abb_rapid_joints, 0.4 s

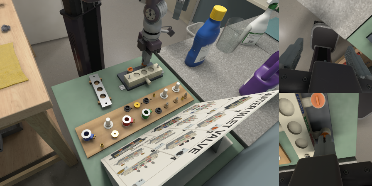R joints 1 33 42 97 1 8 116, 382 -195 51, 0 0 -100, -88 47 1, 3. L joints -22 29 14 107 0 30 22, 411 49 186, 0 0 -100, 0 -100 0, 94. Torso joints 835. Base. Camera 580 -714 536, -22 57 -79, 87 49 11
T_ROB_R: MoveAbsJ [1.2,33.3,41.5,97.2,1.1,8.2,115.8], vmax, fine, tool0;
T_ROB_R: g_MoveTo 2.9;
T_ROB_L: MoveAbsJ [-21.7,29.1,14.5,106.8,-0.1,29.7,21.8], vmax, fine, tool0;
T_ROB_L: g_MoveTo 94.0;
Set_torso [834.6];
Set_base [0.0,0.0,0.0];

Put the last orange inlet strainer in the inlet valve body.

T_ROB_R: MoveAbsJ [1.2,35.8,41.8,95.3,1.3,7.2,115.5], vmax, fine, tool0;
T_ROB_R: g_MoveTo 0.0;
T_ROB_L: MoveAbsJ [-21.7,29.5,14.3,106.2,0.0,30.1,21.7], vmax, fine, tool0;
